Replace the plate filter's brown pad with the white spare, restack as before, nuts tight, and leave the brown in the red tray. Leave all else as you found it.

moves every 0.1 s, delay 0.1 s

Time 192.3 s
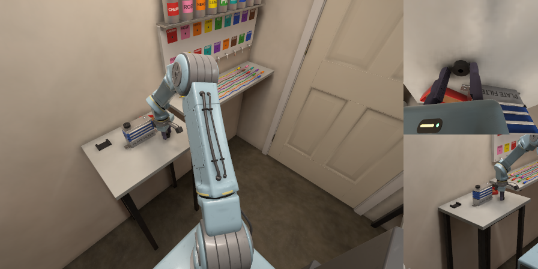C544 R457660408500600500469500405040e497556360

R501501502
hold
hold
R500500500500500500460
hold
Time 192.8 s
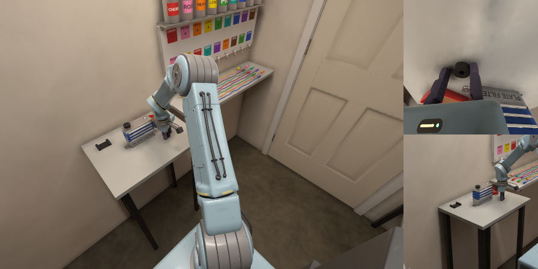C544 R458660409500600500469500405040e498556360

hold
hold
hold
hold
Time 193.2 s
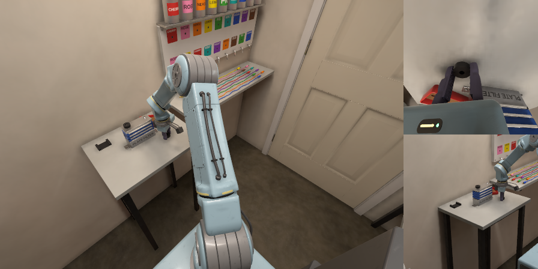C544 R458660409500600500469500405029e498556360

R500498500
R500489500
R499476500500499500500
R498461501500493500500
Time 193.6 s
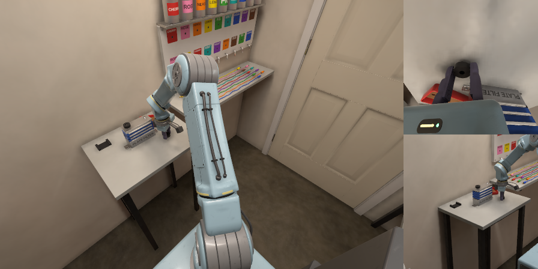C544 R458657409500600500469500405028e498553358

R496450502500484500500
R492451504500471500500
R488459505499460500500e510496497
R487471506499454500500
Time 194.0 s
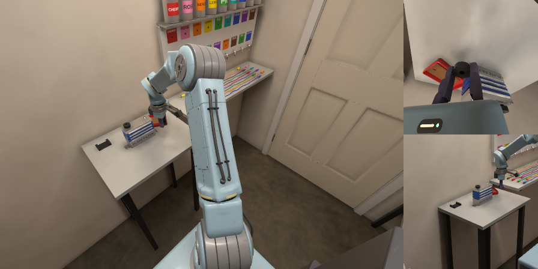C544 R455636410500600501502501400028e502548354

R487481506500451500500
R486490506500450500500
R486494507500449500500
R486496507500449501500
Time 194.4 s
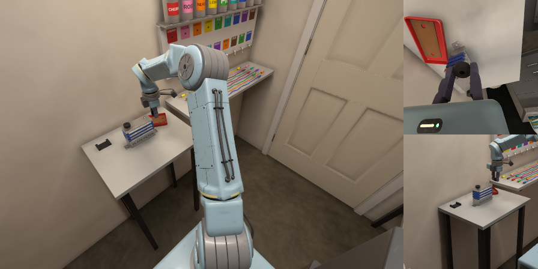C544 R449628412500600500570500429028e502551357

R485496506500450501500
R486497506500451500500
R486497505500452500500e498515512
R489497505500460500500e503516513
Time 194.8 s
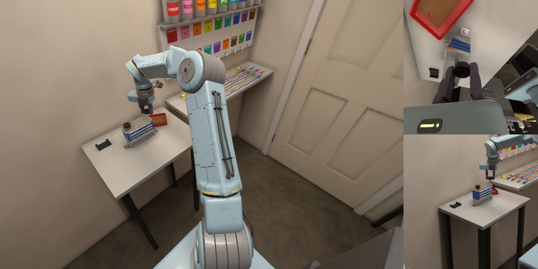C544 R442627415500600500600500496028e501557362

R493498504500471500500e503512511
R494498503500479500500e504513511
R497499501500489500500e505510508
hold
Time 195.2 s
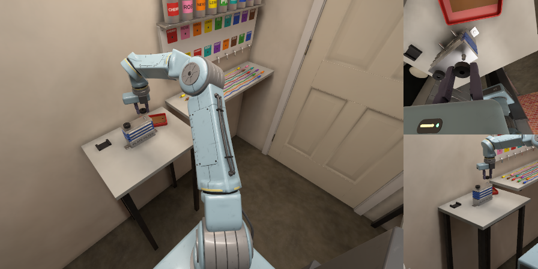C544 R439626416500600500593500537028e503562367

hold
hold
hold
R500506500
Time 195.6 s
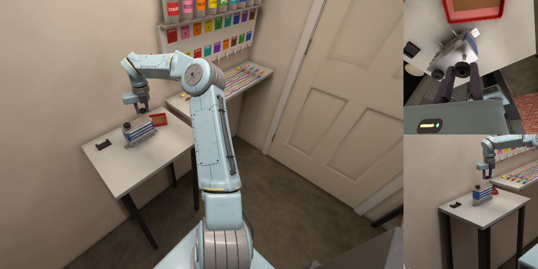C544 R439626416500600500593500537028e503562366

R501512500
R501513501
R500510500
R500509500
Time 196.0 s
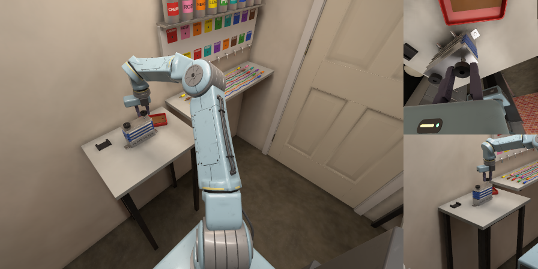C544 R439630416500600500593500537028e503564368

R500508500500503500500
R501506497500520500500e496494495
R501502495500539500500e490484487
R501501494500548500500e488483486
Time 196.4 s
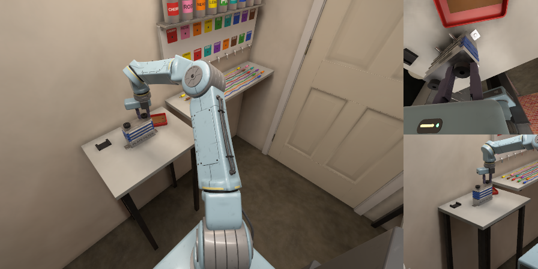C544 R439633416500600500598500517028e501562366

R500501494500549500500
R499501494500549500500
R498501495500550500500
R497501495500550500500
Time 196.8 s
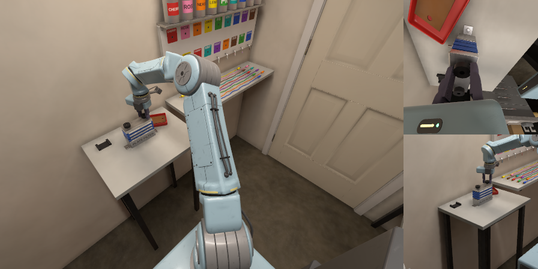C544 R439633413500600500584500446028e497557361

R496501496500551500500
R495501497499551500500
R494501498499552500500
R494501499499554500500e488499495
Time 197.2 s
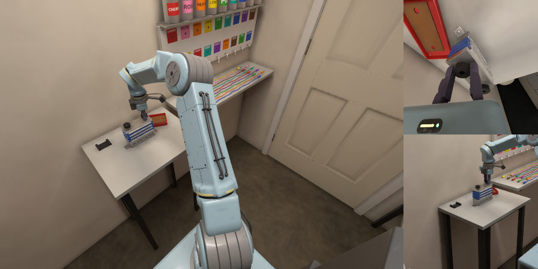C544 R436633412499600500523500403028e492554357

R494501500499554500500e488500496
R494501501499553500500e486501496
R495501502499554500500e486501496
R495501503499555500500
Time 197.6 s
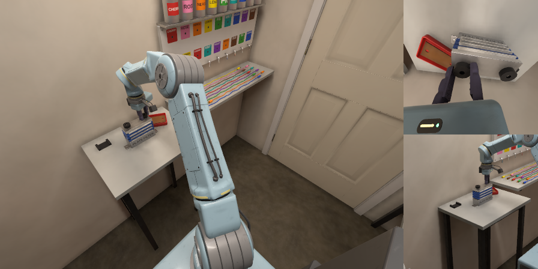C544 R434633412500600501445501417028e486554355

R496501505499556500500
R497501505499556500500
R498501506499556500500
R500501506499556501500
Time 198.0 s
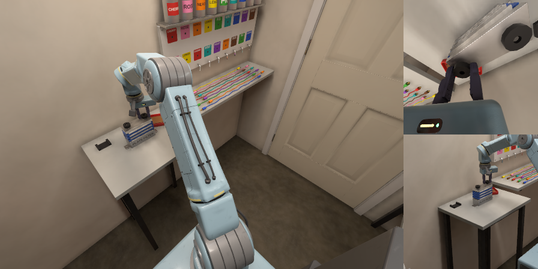C544 R432633415500600501401500487028e479556353

R501501506499556501500
R502501505499555501500e492503499
R503501505500555501500
R504501504500556501500
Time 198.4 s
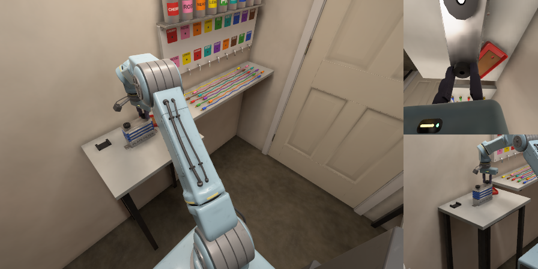C544 R433633417500600500425500566028e474557352

R505501503500555500500
R506501502500556500500
R506501500500556501500
R506501499500556500500
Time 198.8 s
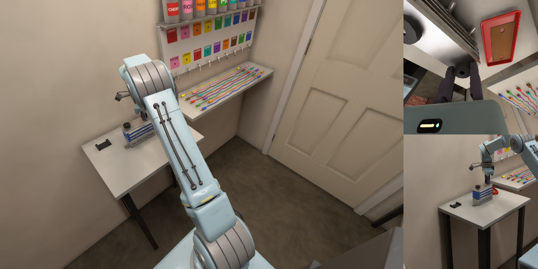C544 R436633419500600500500500600028e470556349

R506501498500555500500e491499492
R505501497500555500500e491498492
R504501495500556500500e488499490
R503501495500555500500
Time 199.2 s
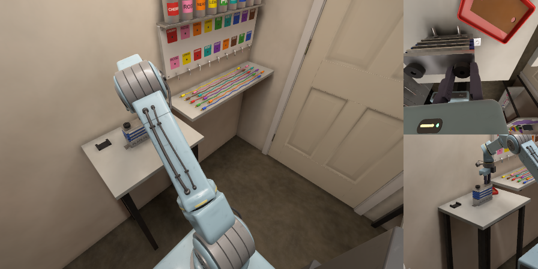C544 R438633417500600500575500566028e465556345

R502501495500544500500
R501501497500530500500
R500501498500523500500
R500501498500521500500
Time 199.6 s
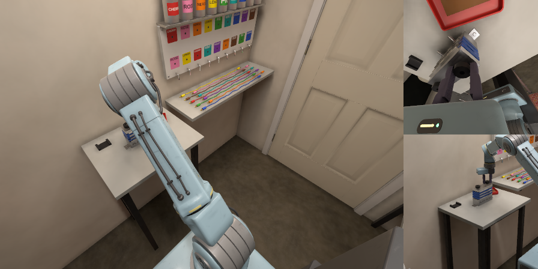C544 R439633415500600500599500512028e461556341

R501502498500521500500e482507492
R500501499500516500500e479510491
hold
hold
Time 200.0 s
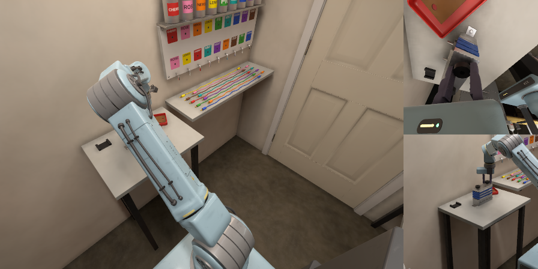C544 R439633414500600500599500486028e455559338

R501501501500500500510
hold
hold
hold
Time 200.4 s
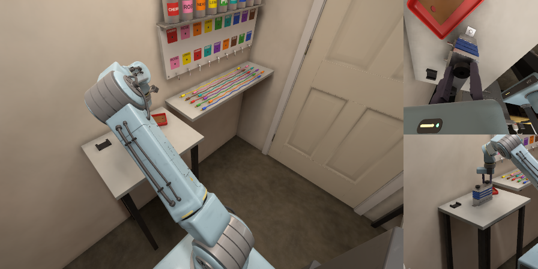C544 R439633414500600500599500485039e455559338

R500500500500499500500
R501500501500491500500e497502499
R502498502500480500500
R501498504500466500500
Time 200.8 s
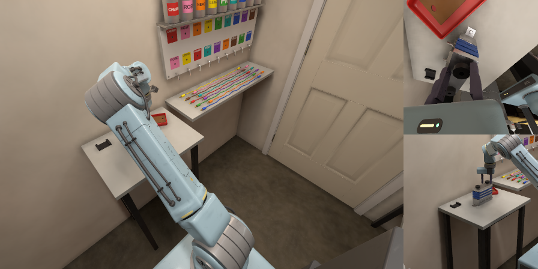C544 R440633415500600500600500495039e455559338

R500499507500453500500
R497500508500446500500
R495500508500444500500
R495499506500445500500
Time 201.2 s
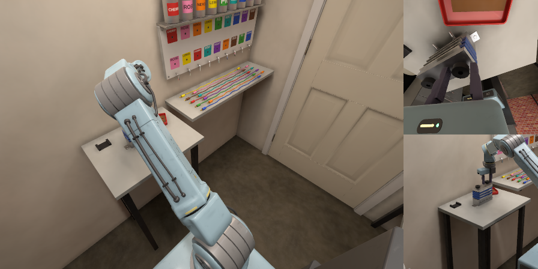C544 R439633417500600500578500562039e461558343

R493500505500444500500
R492500503500445501500
R491500501500445500500
R492500499500445500500
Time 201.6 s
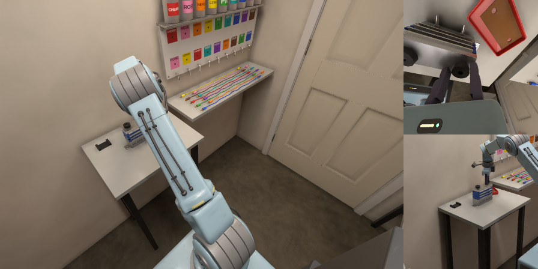C544 R436633419500600500505500600039e466558347

R491500498500445500500
R493500497500444500500
R493500494500444500500
R495501493500445500500
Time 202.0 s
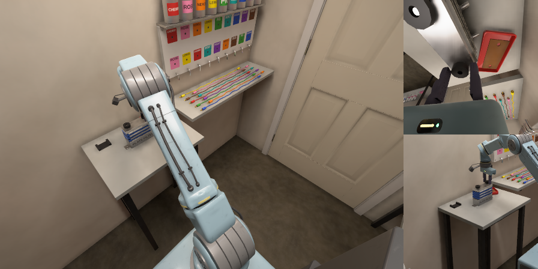C544 R432633418500600500428500570039e471557350

R496501492500446500500
R498500491500445500500
R500499491500445500500
R502500492500444500500
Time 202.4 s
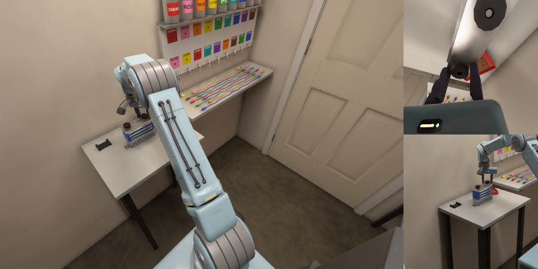C544 R431633414500600500400500493039e476555351

R504500492500445500500
R505500493500445500500
R506500494500445501500
R507500496500445501500
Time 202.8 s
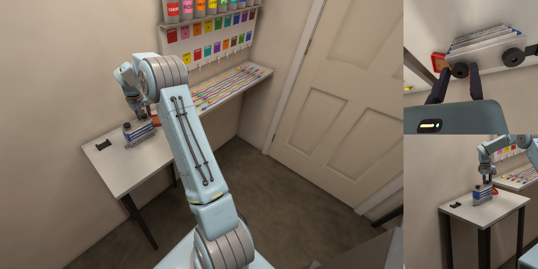C544 R433633411500600500439500420039e482553352

R508500497501447500500
R508500499501447500500
R508500501500447500500
R509500503500448500500
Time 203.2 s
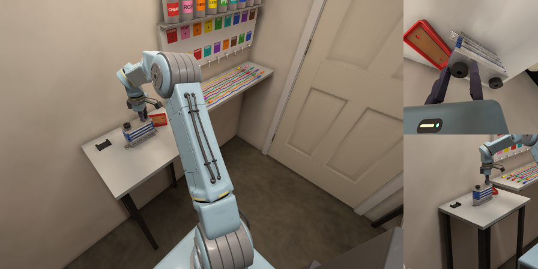C544 R436633411500600500517500401039e489552355

R507500503500449500500e517505510
R506500504500449500500
R505500507500450500500
R504500507500450500500
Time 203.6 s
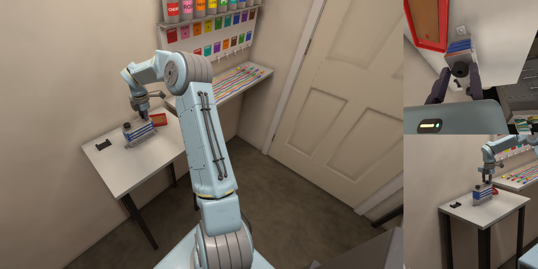C544 R439633412500600500581500442039e495555359

R503501508500451500500
R501500507500452500500e512513513
R499500506500458500500e511514513
R497500505500465500500
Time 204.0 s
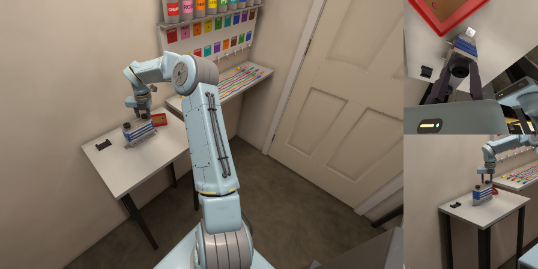C544 R440633415500600500599500511039e500560364

R496500502500478500500
R498500501500491500500
hold
hold
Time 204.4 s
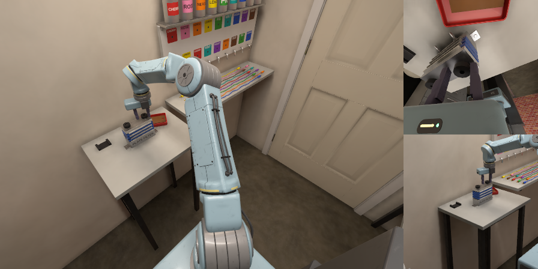C544 R439633416500600500593500538039e499561365

R500500500500501500461
hold
hold
hold
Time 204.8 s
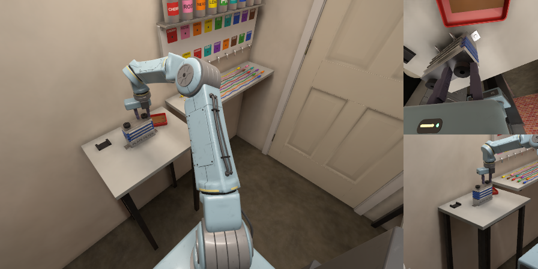C544 R439633416500600500593500537029e499561365

hold
hold
hold
R501500498500514500500
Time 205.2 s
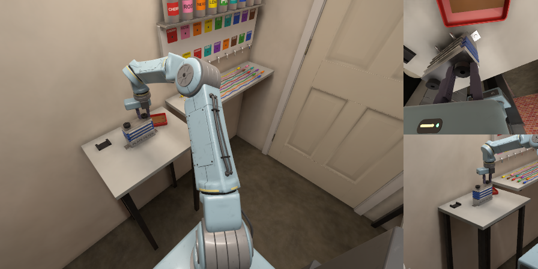C544 R439633416500600500593500537028e499561365

R501501495500534500500
R501501494500546500500
R500500494500548500500
R499500494500549500500e495493494
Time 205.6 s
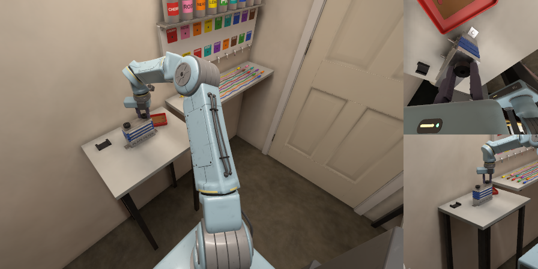C544 R439633415500600500599500486027e497558362

R498500494500550500500
R497500495499550500500
R496500495499550500500
R495500496500550500500
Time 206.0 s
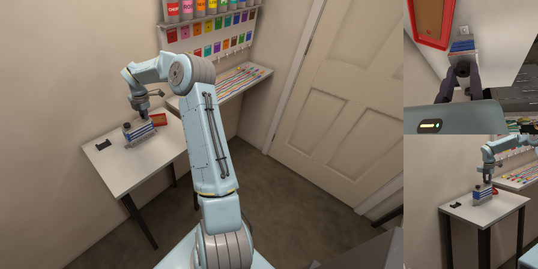C544 R438633412500600500562500422027e494555359

R495500497500552500500
R494500498500553500500
R494500499500553500500
R494500500500554500500
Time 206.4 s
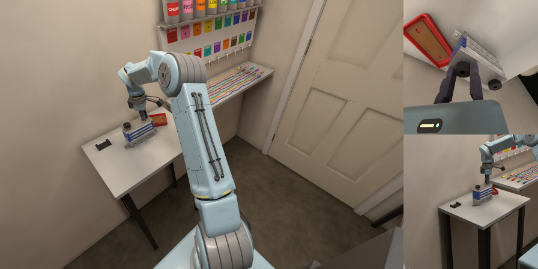C544 R435633412500600500488500401027e487554355

R494500502500554500500e488502496
R495500503500554500500
R496500504499555500500
R496501505499557500500
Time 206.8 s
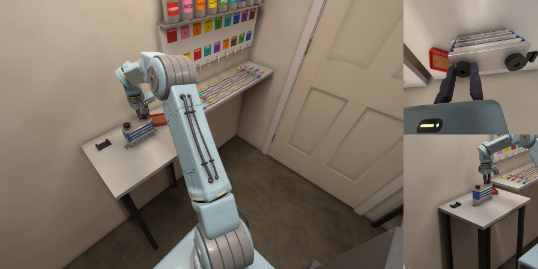C544 R433633413500600500419500442027e482554353

R498501505500556500500
R499500505499555500500
R500500506499556500500
R501501505500556500500
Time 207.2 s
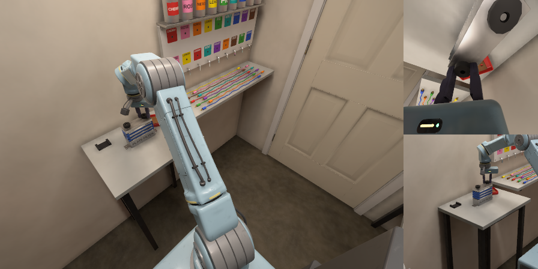C544 R432633416500600500403500522027e475556351

R503500505500556500500
R504500504499556501500
R505500503500556501500e493500497
R505500502500556500500
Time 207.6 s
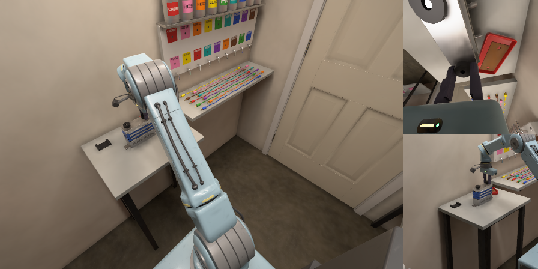C544 R434633418500600500453500588027e471556349

R505500501500556500500
R506500500500556500500
R505500498500555500500
R505500497500556500500
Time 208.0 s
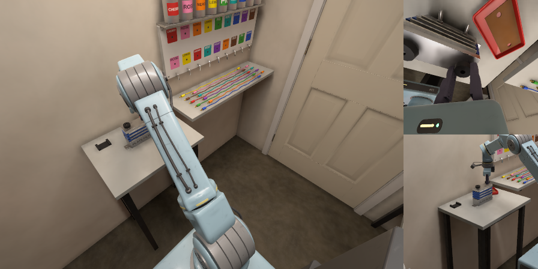C544 R437633418500600500535500593027e466557346

R504500496500555500500
R503501495500555500500
R502500495500549500500
R501500496500536500500e493500494
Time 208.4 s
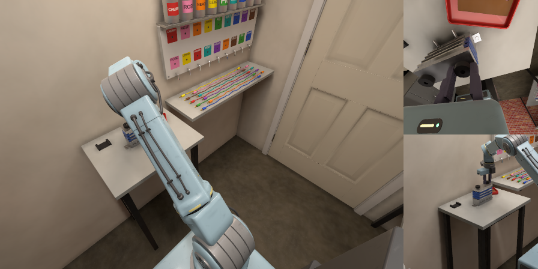C544 R439633416500600500593500537027e460557341

R500500497500527501500e496500496
R500500497500524501500
R500501497500523500500e487506493
R500500498500515500500
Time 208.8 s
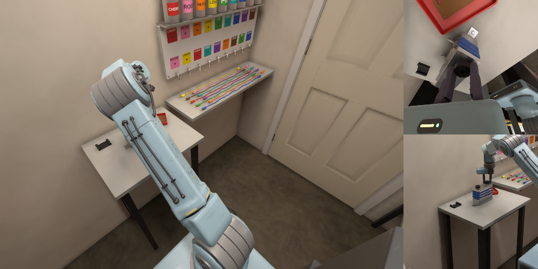C544 R439633414500600500600500495027e456558338

hold
hold
R501500500500500501511
hold
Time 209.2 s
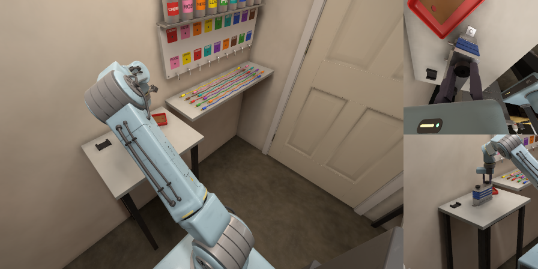C544 R439633414500600500599500486027e455558338

R500500500500499500500
hold
R500500500500498500500e496502500
R502500502500489500500e495504500
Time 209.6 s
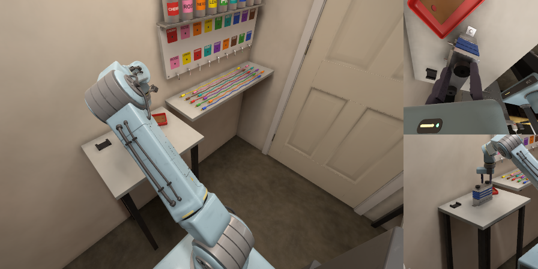C544 R439633414500600500599500486038e455559337

R503501503500476500500
R502500506500461500500
R500499508500451500500
R497500508500446500500
